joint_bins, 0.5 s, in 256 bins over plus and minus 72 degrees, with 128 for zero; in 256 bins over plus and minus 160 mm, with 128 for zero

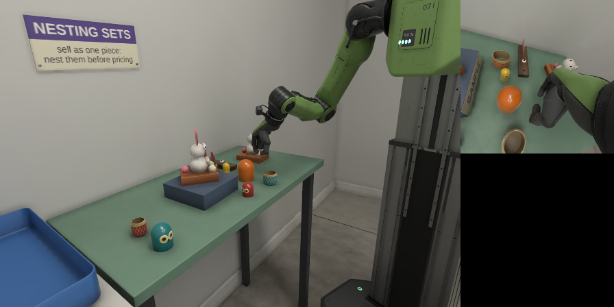R joints -11 32 124 -114 108, 339 -367 79, 14 9 -99, -16 -98 -11, 10, tips 17 29 106, 17 65 108, 6 43 74, -10 40 66. Torso joints 812. Base. Camera 899 374 376, -48 -82 -29, -85 52 -5

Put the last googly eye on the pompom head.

148 138 88 139 109 28 128 128 128 128 128 128 128 128 128 128 128 128 128 128 128 128
